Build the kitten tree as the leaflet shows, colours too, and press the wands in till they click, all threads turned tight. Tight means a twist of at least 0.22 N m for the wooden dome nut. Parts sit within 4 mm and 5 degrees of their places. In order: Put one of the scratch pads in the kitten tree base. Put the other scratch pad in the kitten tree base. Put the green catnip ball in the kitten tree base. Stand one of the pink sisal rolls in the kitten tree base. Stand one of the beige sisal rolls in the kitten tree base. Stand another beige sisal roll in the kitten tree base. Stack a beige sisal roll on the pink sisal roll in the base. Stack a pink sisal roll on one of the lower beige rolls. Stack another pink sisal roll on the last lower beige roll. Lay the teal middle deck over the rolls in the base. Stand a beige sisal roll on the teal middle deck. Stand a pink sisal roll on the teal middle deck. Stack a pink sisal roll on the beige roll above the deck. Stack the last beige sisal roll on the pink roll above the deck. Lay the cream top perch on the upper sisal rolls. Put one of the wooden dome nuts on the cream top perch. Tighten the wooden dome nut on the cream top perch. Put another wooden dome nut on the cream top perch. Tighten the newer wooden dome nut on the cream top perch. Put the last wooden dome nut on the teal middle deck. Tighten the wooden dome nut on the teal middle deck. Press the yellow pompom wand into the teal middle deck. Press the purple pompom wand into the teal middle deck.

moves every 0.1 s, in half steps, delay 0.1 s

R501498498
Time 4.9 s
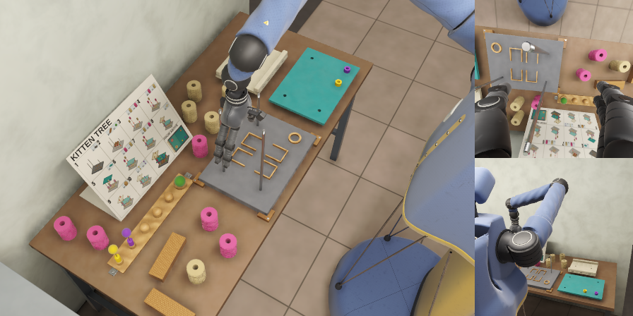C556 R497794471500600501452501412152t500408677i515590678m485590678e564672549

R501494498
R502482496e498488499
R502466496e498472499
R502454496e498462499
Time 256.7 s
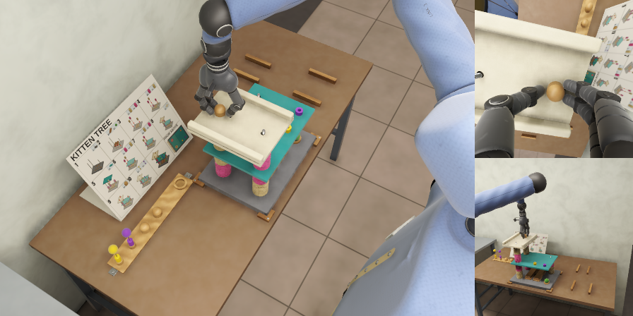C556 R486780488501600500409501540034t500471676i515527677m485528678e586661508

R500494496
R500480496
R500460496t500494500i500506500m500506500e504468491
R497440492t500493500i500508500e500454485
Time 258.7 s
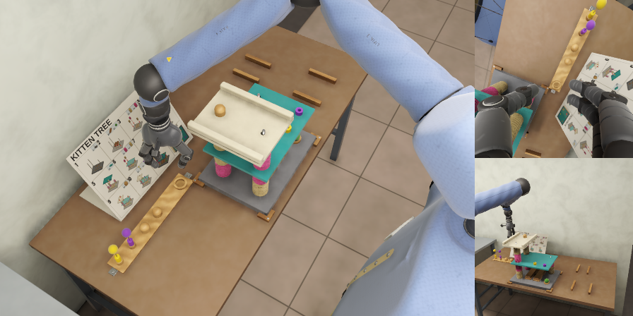C556 R446804456502600500402502519054t500461677i515537678m485538678e538672486

R464596483501488503500e456568476
R460592482501490503500e454570470
R462592483501492503500e457572469
R464594483501492503500e457574465
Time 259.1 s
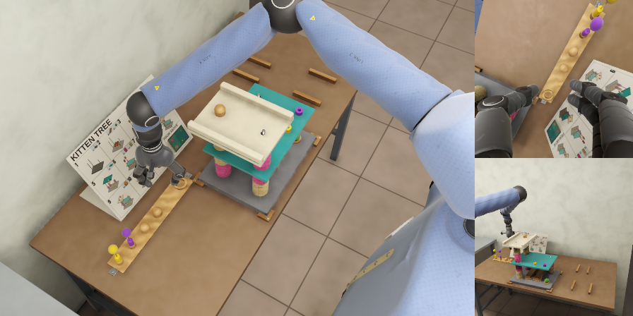C556 R437825452501600500401501510054t500461677i515537678m485538678e528686480

R467594485501492503500
R476590489501492503500
R484578493503494503500e474558470
R494552495503496503500e484542482
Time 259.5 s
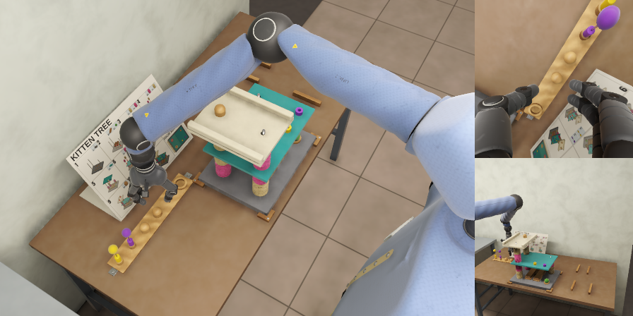C556 R431844449501600500400501505054t500461677i515537678m485538678e519701473

R499528497e493530492
R502512501e499518497
R501506498e495514496
R501502498500498500500e496508494
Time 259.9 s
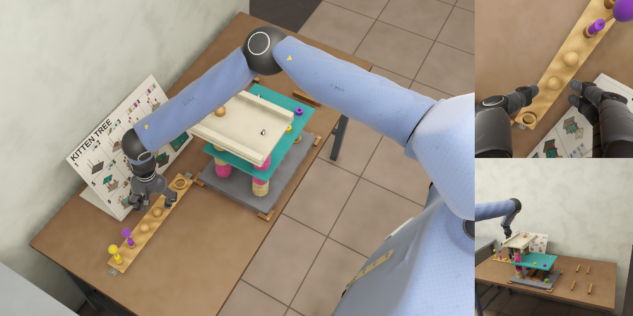C556 R429855449500600500400500502054t500461677i515537678m485538678e518707470

hold
hold
R501500498
hold
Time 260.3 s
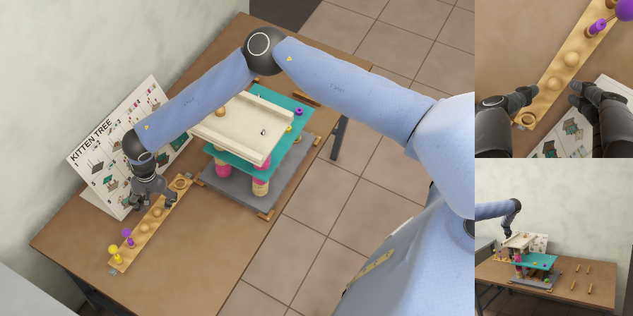C556 R429855449500600500400500502054t500461677i515537678m485538678e517707470

hold
R501508498500502500500
R503520499
R503534499
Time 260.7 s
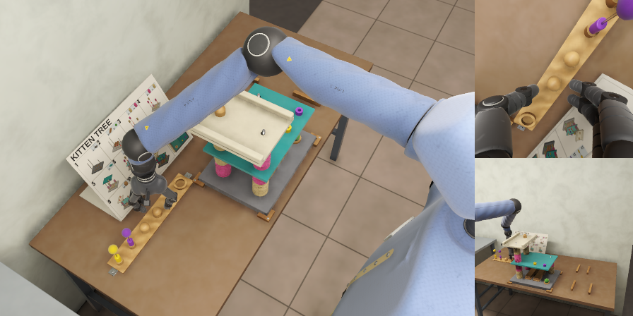C556 R429856449500600500400500502054t500461677i515537678m485538678e517708470

R501540498t500505500i500495500m500495500
R499534497t500513500i500488500m500487500
R501522498t500513500i500488500
R501508498t500512500i500488500m500488500
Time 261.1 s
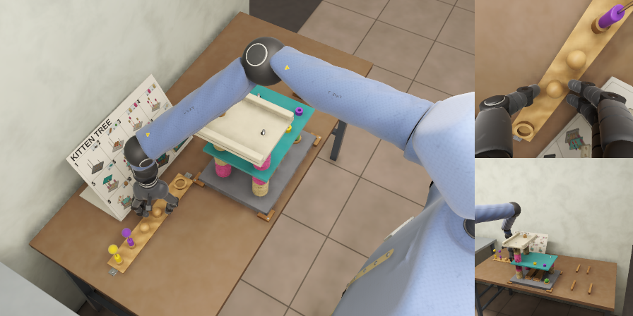C556 R429865449500600500400500502045t500465677i515533678m485533678e517714468

R501500498t500508497i500494498m500494498
Rt500518493i500486495m500486495
Rt500520492i500485495m500485495
Rt500515495i500487496m500488497
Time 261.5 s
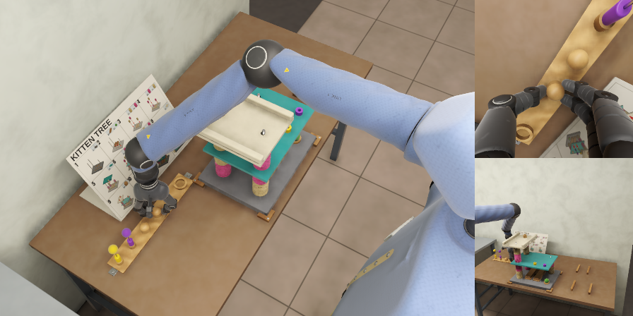C556 R429866449500600500400500502022t500478675i515523677m485522677e517716468

Rt500517494i500484495m500487496
Rt500516494i500485495
Rt500515494m500488496
Rt500514495i500487496m500490496
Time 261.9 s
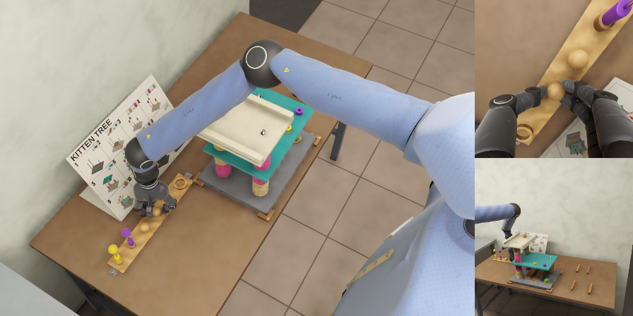C556 R429866449500600500400500502020t500479675i515522677m485521677e517715468

Rt500513496i500488497m500490497
R501494498t500512496m500491497
R501478498t500512496i500489497e498488499
R502458496t500511496i500490497m500492498e500474504
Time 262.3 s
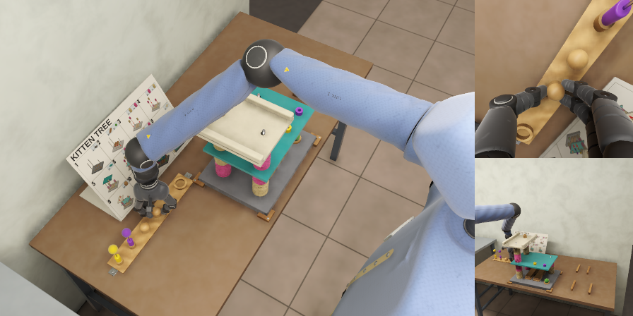C556 R429866449500600500400500502021t500478676i515522678m485521677e517715468

R508428497500492500500t500510497m500493498e509448515
R518406495500482500500t500509497i500491497m500494498e514426522
R529396494500474500500t500508497i500492497
R539396491500468500500m500495498
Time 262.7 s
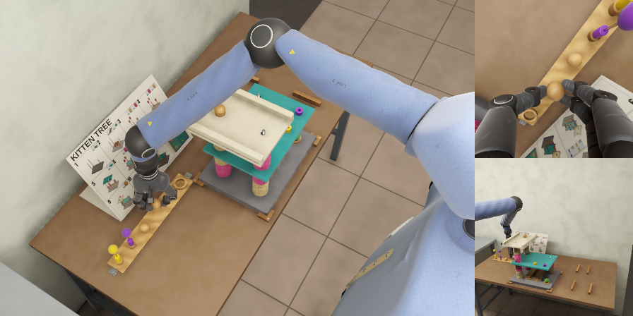C556 R432849449499600500400499493021t500478676i515522678m485521678e519703472

R546398490501466498500t500507497e530410525
R552402488499464497500e532410521
R552404488499462497500t500509497m500494498e532416517
R549406489499462497500t500511496i500491497m500493498e536422517
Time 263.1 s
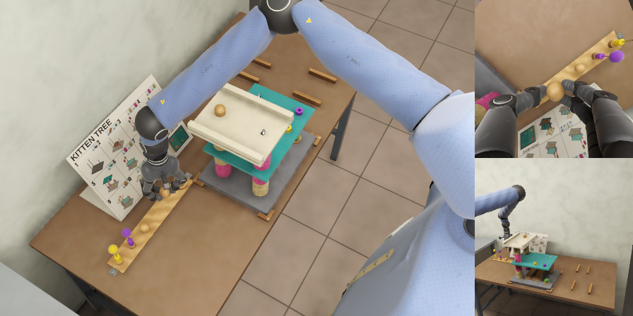C556 R442828447499600500405499468021t500477676i515522677m485521677e527682479

R543406487499462497500t500512496i500490497e532422508
R540406490499462497500m500492498e531422503
R535406490501462498500e532424502
R532406488501462498500e531430499
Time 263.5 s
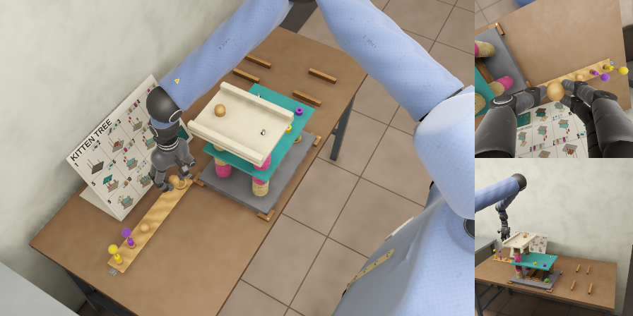C556 R452807445499600500419499442021t500478676i515522678m485521677e536663482

R529408489499462497500t500510497m500493498e531428494
R530408492499462497500e535428492
R533406495499462497500i500491497e540428494
R536408499501462498500t500509497m500494498e545432494
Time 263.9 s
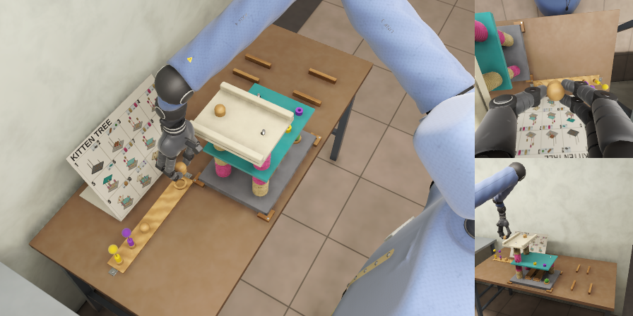C556 R457790444499600500436499424021t500478676i515522678m485521678e544646481

R540412503501462498500e550434496
R551416508499462497500t500508497i500492497m500495498e561438501
R564426518499462497500e571444508
R578442527501462498500e583474531
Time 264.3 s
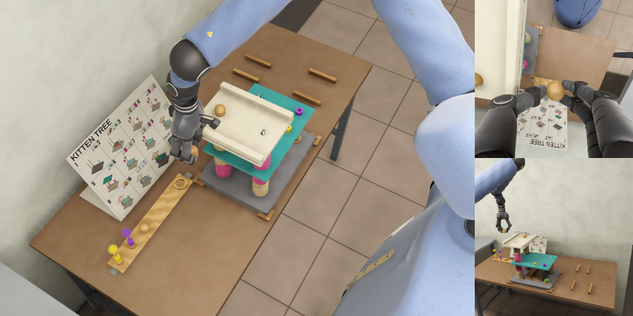C556 R469769446499600500463500407021t500478676i515522678m485521677e557630481

R587464535500462500500e592502549
R595484543500462500500t500510496i500491497m500494498e596510550
R596500544501464498500m500493498e594532558
R595510543501466498500i500490497e592538553
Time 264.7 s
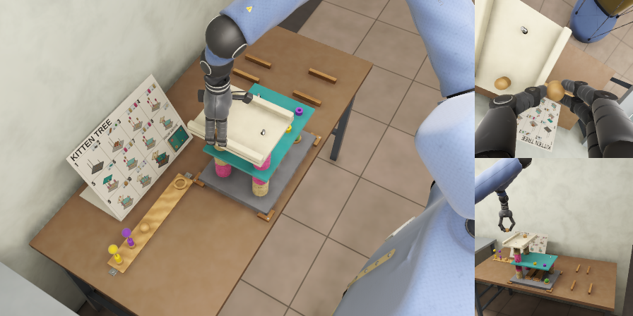C556 R488763455498600500492500400021t500478676i515522677m485521677e578627490

R594520545499468497500t500511497e595548552
R592522544501472498500m500492498e595558552
R584526538501484498500
R566524533501494498500
